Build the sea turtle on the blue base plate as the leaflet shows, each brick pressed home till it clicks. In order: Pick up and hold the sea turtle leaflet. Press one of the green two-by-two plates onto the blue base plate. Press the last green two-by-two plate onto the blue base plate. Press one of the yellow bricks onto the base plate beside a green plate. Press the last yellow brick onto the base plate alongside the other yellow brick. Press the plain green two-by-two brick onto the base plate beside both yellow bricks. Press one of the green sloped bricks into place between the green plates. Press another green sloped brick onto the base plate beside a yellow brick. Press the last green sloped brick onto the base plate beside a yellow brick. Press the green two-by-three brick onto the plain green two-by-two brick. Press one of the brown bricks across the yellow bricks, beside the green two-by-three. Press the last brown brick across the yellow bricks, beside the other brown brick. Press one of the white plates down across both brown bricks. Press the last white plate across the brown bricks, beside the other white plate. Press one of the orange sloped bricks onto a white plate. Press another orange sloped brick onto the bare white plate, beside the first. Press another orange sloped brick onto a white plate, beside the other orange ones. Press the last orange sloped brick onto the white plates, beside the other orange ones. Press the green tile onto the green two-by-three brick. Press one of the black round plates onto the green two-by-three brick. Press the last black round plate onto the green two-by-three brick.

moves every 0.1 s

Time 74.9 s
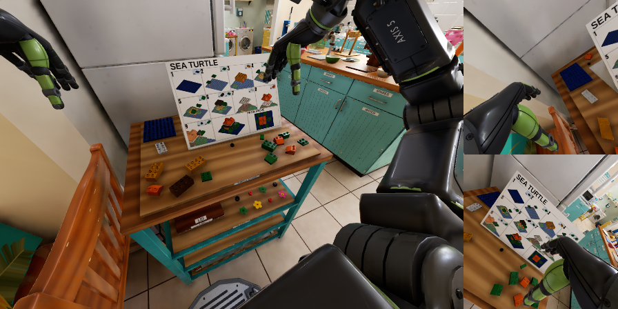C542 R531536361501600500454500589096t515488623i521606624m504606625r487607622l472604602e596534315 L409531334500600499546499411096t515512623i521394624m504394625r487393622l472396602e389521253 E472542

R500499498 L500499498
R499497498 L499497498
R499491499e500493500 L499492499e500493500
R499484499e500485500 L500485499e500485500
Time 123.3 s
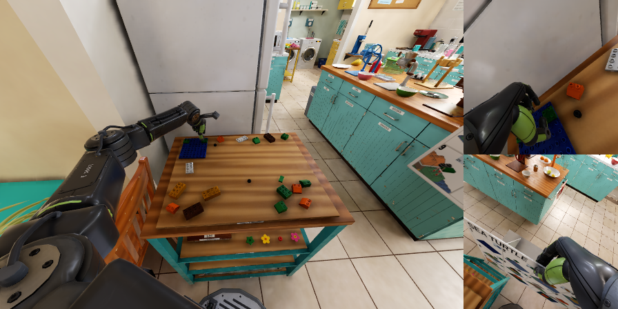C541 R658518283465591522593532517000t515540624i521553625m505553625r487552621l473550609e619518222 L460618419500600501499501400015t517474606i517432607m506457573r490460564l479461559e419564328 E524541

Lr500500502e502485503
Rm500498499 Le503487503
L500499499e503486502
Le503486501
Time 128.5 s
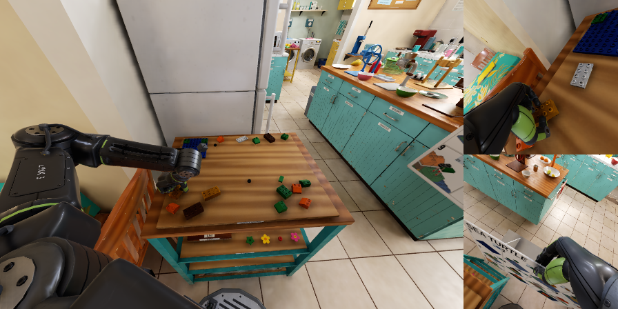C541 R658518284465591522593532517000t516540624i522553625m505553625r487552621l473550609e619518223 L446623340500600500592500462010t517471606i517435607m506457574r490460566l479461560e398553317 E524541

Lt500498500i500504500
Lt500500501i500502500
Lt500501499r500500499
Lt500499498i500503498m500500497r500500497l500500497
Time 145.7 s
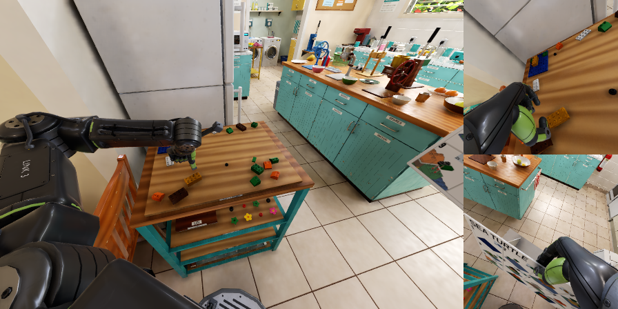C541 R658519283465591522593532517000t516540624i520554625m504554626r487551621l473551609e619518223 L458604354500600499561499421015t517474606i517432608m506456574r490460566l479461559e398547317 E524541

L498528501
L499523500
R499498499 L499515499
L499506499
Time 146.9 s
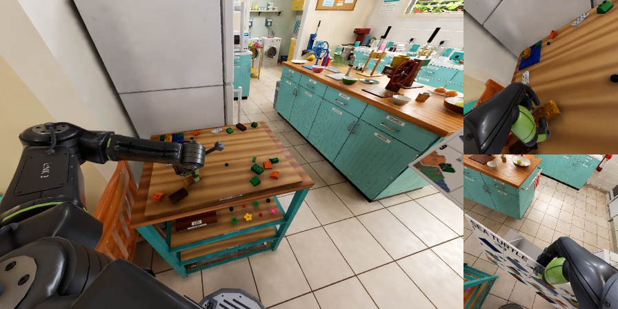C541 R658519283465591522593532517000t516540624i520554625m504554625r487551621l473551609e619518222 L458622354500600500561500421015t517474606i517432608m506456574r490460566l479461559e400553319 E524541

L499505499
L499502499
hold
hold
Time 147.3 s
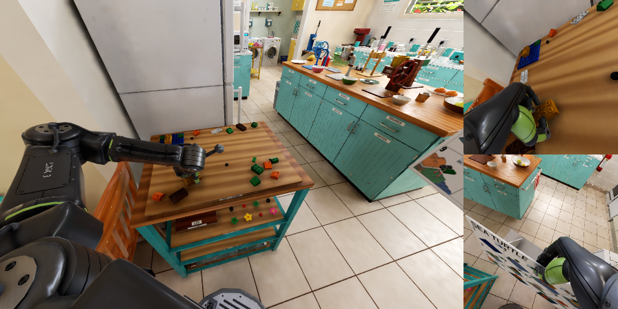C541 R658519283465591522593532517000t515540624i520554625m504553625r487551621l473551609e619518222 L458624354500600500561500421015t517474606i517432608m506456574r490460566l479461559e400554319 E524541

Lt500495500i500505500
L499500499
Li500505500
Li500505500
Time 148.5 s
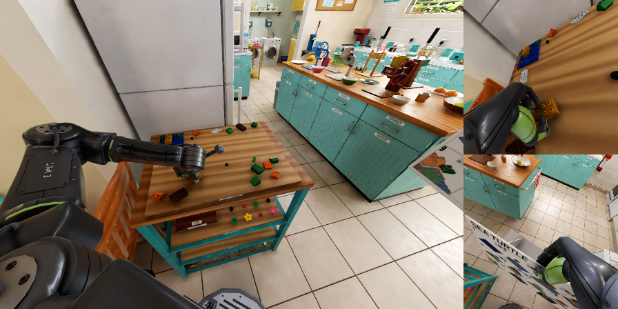C541 R658519283465591522593532517000t515540624i520554625m504553625r487551621l473551609e619518223 L458624354500600500561500421008t518470606i518437608m507456569r490460561l479460555e401554319 E524541

Lt500497498i501505498m500500497l500500498
Lm500500497r500499498l500499498
Lm500500497r499499498
Lm500499498l500499499
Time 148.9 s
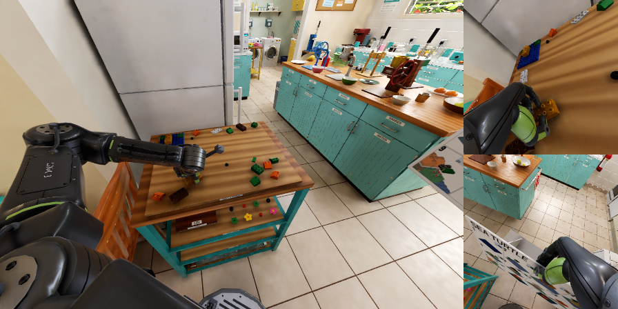C541 R658519284465591522593532517000t515540624i520554625m504553625r487551621l473551609e619518223 L458624354500600500561500421008t518470607i518437608m507456565r490459558l479459552e401554319 E524541

Lm500499498r500499498l500499499
L499499500
L499489500
L499475499i500505498r500499500
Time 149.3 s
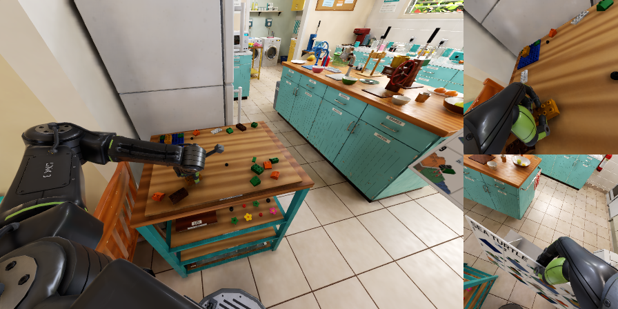C541 R658519284465591522593532517000t515540624i520554625m504553625r487551621l473551609e619518223 L458623354500600500561500421009t518470606i518437608m507455563r490458556l478458551e400553319 E524541

L499461498t499499499i500504499m500500501r499500501l500501501
Rt500519492r501499500 L499455498i500503499m500500503r500500502l501501502
L499459499m500501504r500501503
L499469499i501504498l501501502e499489498
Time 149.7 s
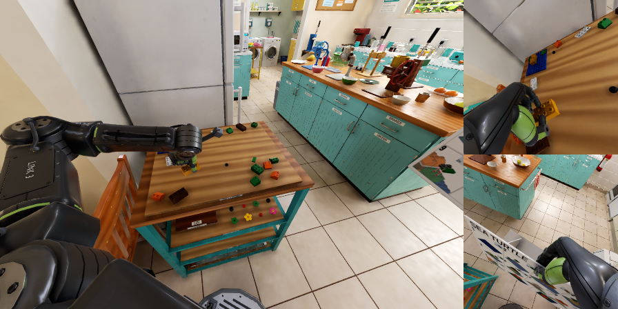C541 R658519283465591522593532517000t515540624i520554625m504554625r488551621l473551609e619518223 L458606354501600500561500421008t518470606i518437608m507456566r490458558l479459553e398549317 E524541

L499483500e500491499
Rr500497498
hold
hold
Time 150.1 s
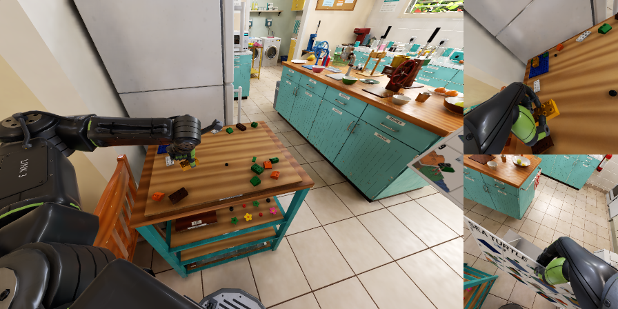C541 R658519283465591522593532517000t515540624i520554625m504554625r487551621l473551609e619518223 L458601354500600500561500421008t518470606i518437608m507456567r490458560l479460554e398546316 E524541

L499499499501500500500
Rr500499500 B505498496
B514493489
B525488481
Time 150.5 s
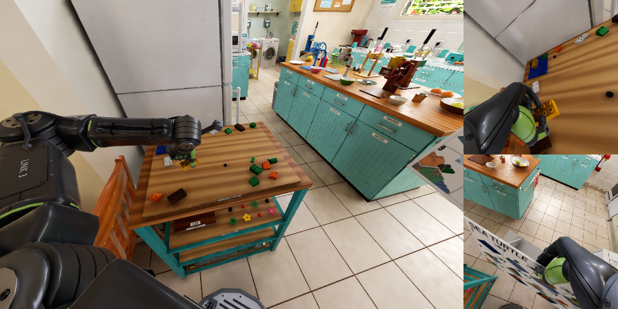C541 R658518284466591522593531517000t515540624i520554625m504554625r487552621l473551609e620518224 L458601354501600501561500421008t518470606i518437608m507456567r490458560l479460554e400546318 E524541

B535484474
Rm500497498r501497499 L505501503499500501500 B543480469
B549477464
B553475461
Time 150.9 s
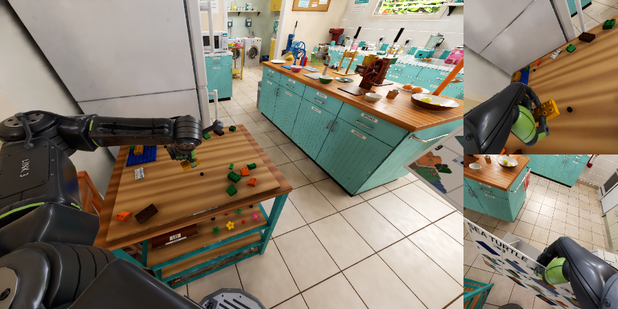C541 R658518284465591522593531517000t515540624i520553625m504553625r487552622l473551609e622518224 L458601354500600500561500421008t518470606i518437608m507456567r490458560l479460554e403546321 E524541

B554474460
B554473460
B552474461
B548477464
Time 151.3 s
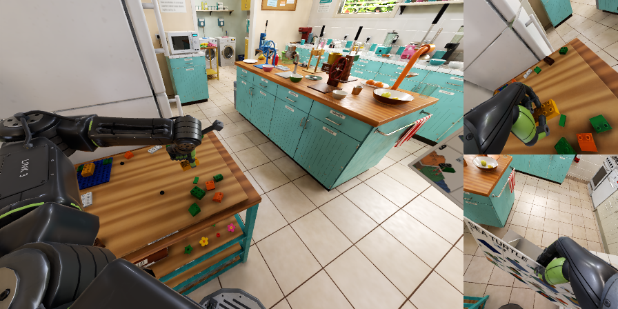C541 R658519283465591522593532517000t515540624i520553625m504554625r487551622l473551609e619518222 L458601354500600500561500421008t518470606i518437608m507456567r490458560l479460554e398546316 E524541

B543480468
B535484474
B526488481
B516493488
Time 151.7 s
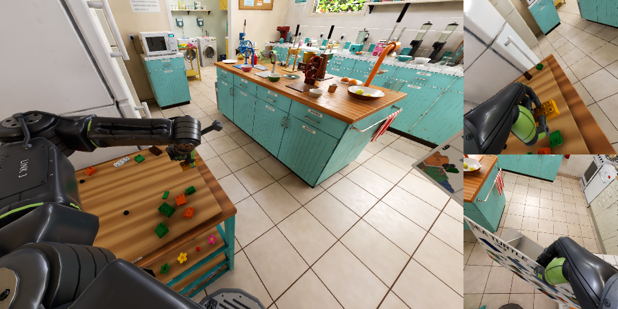C541 R657519283465591522593532517000t515540624i520553625m504554625r487551622l473551609e618518221 L457601353500600500561500421008t518470606i518437608m507456567r490458560l479460554e397546315 E523541

hold
hold
hold
hold
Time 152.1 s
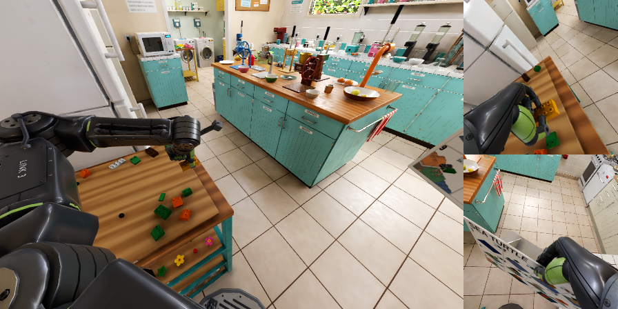C541 R657518283465591522593531517000t515540624i520553625m504553625r487551622l473551609e619518222 L457601353500600500561500421008t518470606i518437608m507456567r490458560l479460554e398546317 E524541

hold
L501500501
hold
hold
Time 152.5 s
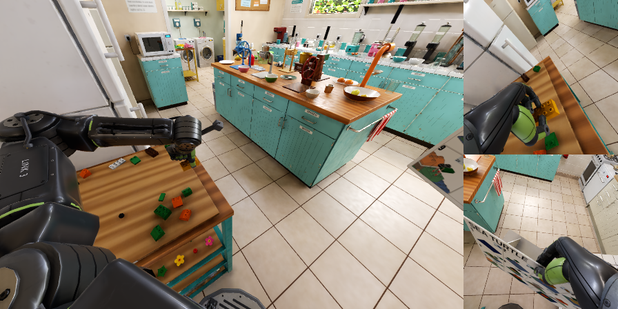C541 R658519284465591522593532517000t515540624i520554625m504553625r487551622l473551609e618518223 L458601354500600500561500421008t518470606i518437608m507456567r490458560l479460554e398546316 E524541

hold
Rt501519492i500486494m501498499r500497498
L499497500
L499488500
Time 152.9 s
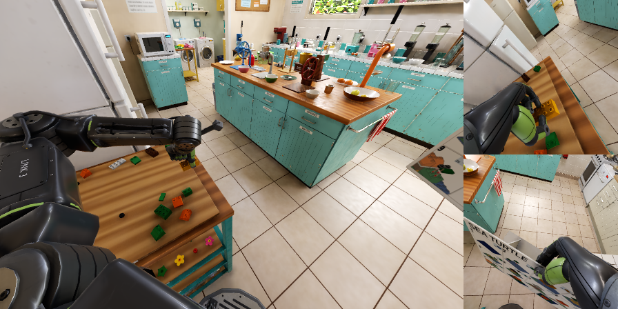C541 R658519283465591522593532517000t515540624i522553625m505554625r487551621l473551609e619518223 L458601354500600500561500421008t518470606i518437608m507456567r490458560l479460554e398546317 E524541

L496480500500499500500
L482482502500495500500
L468490504500490500500
L458501506500486500500
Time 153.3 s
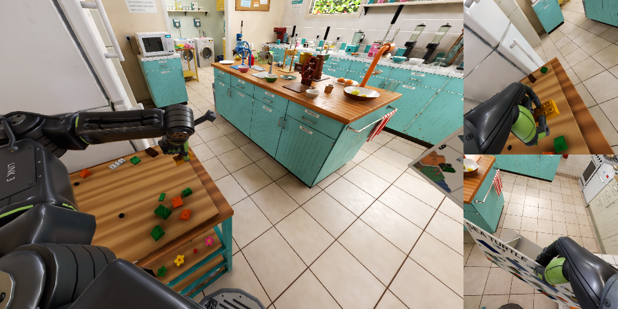C541 R658519283465591522593532517000t515540624i522553625m505554625r487552621l473551609e618518223 L451595355500600500567500426008t518470606i518437608m507456567r490458560l479460554e394546313 E524541

L452510507500484500500
L451515508500483500500
L451515508501483500500
L451514507501483500500
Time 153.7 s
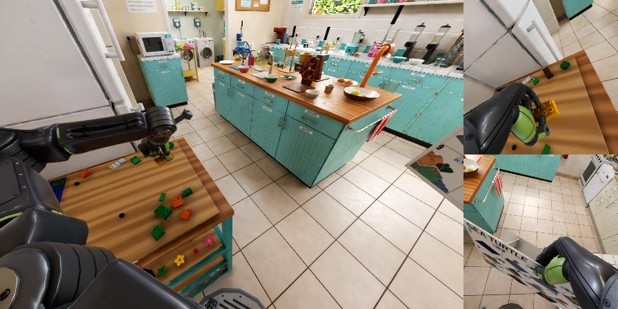C541 R658519283465591522593532517000t515540624i522553625m505554625r487551621l473551609e619518223 L431600359500600500583500444008t518470606i518437608m507456567r490458560l479460554e386551304 E524541

L450514507500484500500
L450511506500484500500
L449508503501483500500
L451503501501482500500
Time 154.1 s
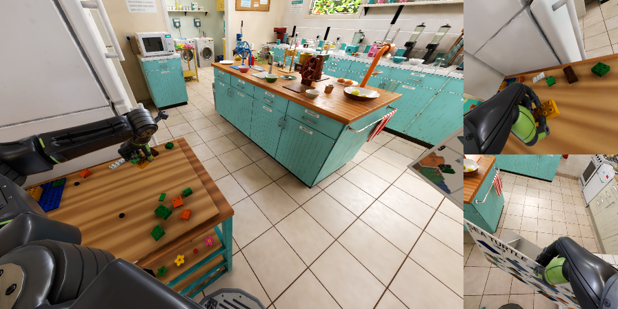C541 R658519283465591522593532517000t515540624i522553625m505554625r487551621l473551609e619518223 L409605361501600500594500467008t518470606i518437608m507456567r490458560l479460554e380554296 E524541

L452500498500482501500
L454496496500482501500
L453493495500482500500
L453491494501482500500
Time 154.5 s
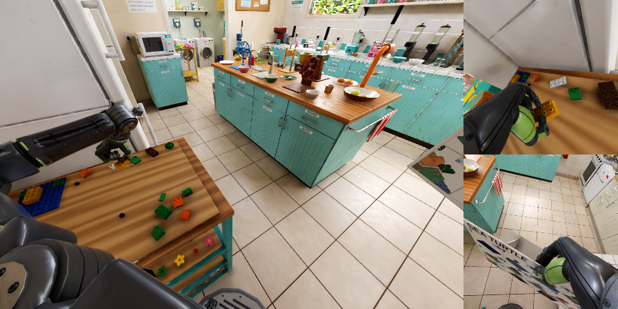C541 R658519284465591522593532517000t515540624i522553625m505554625r487551621l473551609e619518223 L388604361500600500600500494008t518470606i518437608m507456567r490458560l479460554e377555291 E524541

Rt501519492m500499500 L453491492501482501500
L453491492500482501500
L454493492500483500500
L454496490500483500500
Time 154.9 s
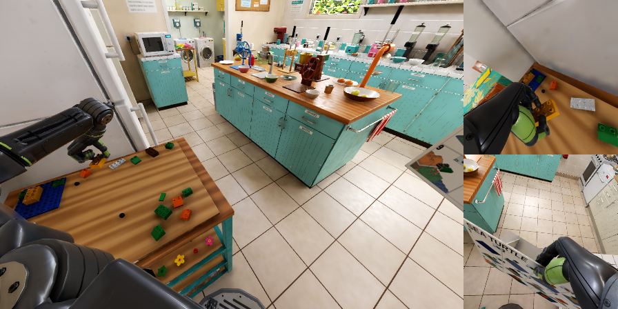C541 R658519284465591522593532517000t515540624i522553625m505554625r487551621l473551609e619518223 L368601358500600501598500520008t518470606i518437608m507456567r490458560l479460554e376555287 E524541

Re500499501 L454499486500484501500e498505494
L454502483500487501500
L454506481501490500500
L454509477500492501500
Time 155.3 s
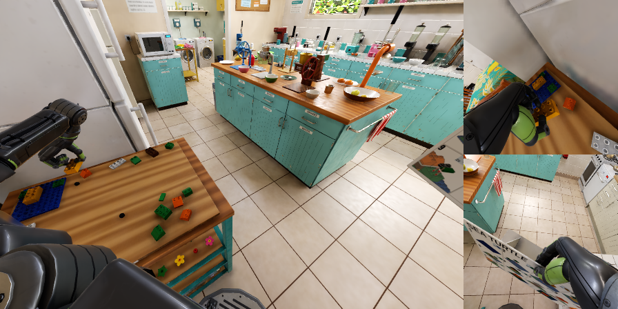C541 R658519284465591522593532517000t515540624i522553625m505554625r487551621l473551609e619518223 L348602351500600501592500540008t518470606i518437608m507456567r490458560l479460554e375557284 E524541

L455511476500492501500
L456511477501491501500
L457512477501491501500
L464512481500493500500
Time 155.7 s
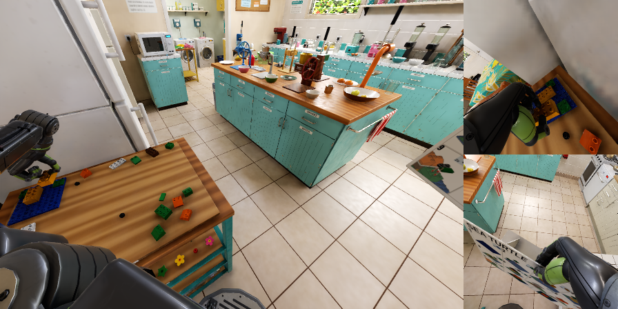C541 R658519284465591522593532517000t515540624i522553625m505554625r487551621l473551609e619518223 L329608342499600501586500551008t518470606i518437608m507456567r490458560l479460554e374558280 E524541

L473512485500495500500i501505497
L485511492t499498499m500500499r500500499l500499499
L495510496500499501500i501505498
R501499499 L500505499t499499499i500503498
